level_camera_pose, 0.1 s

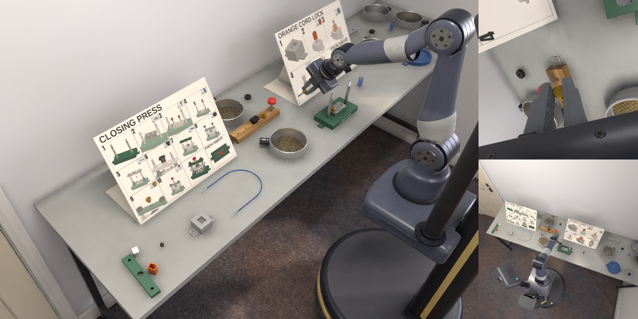R 250 909 1273, -40 84 36, 56 54 -63, 12. Base. Camera 1060, 0 71 71, 100 0 0
R563727568460584536556554437012 B500500500

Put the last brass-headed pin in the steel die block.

R564727568461585536543552426008
